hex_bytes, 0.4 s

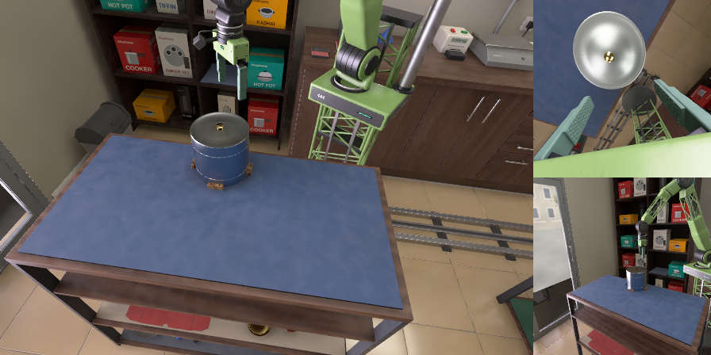R -76 410 749, 0 100 0, -56 0 83, 104. Base. Camera 1610, 4 72 69, 100 -6 0

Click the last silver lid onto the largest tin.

79682079B80380F7FE000800800800
